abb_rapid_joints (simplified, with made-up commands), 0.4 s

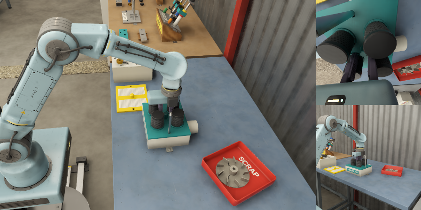R joints -7 28 -4 87 -19 76 71, 592 41 96, -1 0 -100, 100 1 -1, 25. Torso joints 394. Base. Camera 437 -581 715, 13 72 -68, 99 -15 3
MoveAbsJ [-7.1,28.4,-4.2,87.3,-19.1,76.4,70.6], v10, fine, tool0;
g_MoveTo 24.9;
Set_torso [393.8];
Set_base [0.0,0.0,0.0];

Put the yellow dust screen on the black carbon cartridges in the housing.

MoveAbsJ [-7.9,25.5,-4.1,78.3,-25.1,91.4,63.4], v200, fine, tool0;
Set_base [0.0,-0.1,0.0];
